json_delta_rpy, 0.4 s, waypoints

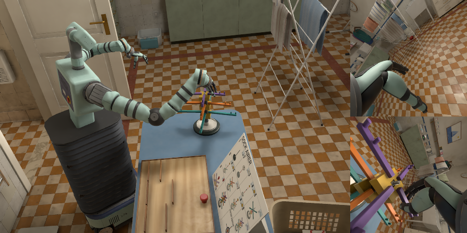R 604 -470 241, 30 -22 -93, 68 74 4, 16, tips 12 25 104, 20 54 105, 5 54 105. L 505 241 150, 0 0 -100, -100 0 0, 81, tips 13 10 103, 18 -89 104, 3 -90 105. Base. Camera -260 -1679 1256, 36 71 -61, 85 -52 -10

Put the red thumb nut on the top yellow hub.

{"right": {"position": {"x": -1.2, "y": -1.8, "z": 19.1}, "rotation": {"roll": 0.0, "pitch": 0.0, "yaw": -1.0}, "grip": 0.36, "thumb": {"thumb_x": 0.6, "thumb_y": -9.4, "thumb_z": 0.0}, "index": {"index_x": 0.0, "index_y": 8.5, "index_z": 0.0}, "middle": {"middle_x": 0.0, "middle_y": 8.7, "middle_z": 0.0}}, "left": {"rotation": {"roll": -0.1, "pitch": 0.0, "yaw": 0.0}}}
